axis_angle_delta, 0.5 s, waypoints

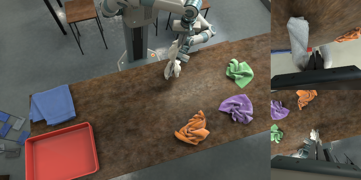R 597 83 427, 0 0 -100, -38 -93 0, 4. L 618 62 138, 65 -67 -36, 72 70 0, 3. Base. Camera 1141 -300 1238, -40 7 -91, 27 96 -4

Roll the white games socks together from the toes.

right position: 0.7 0.2 -3.2; rotation: -0.03 -0.02 1.00 6.5; gripper: 0.0
left position: 1.0 1.3 -2.7; rotation: 0.74 0.61 0.28 7.1; gripper: 0.0
base: 0.0 0.0 0.0
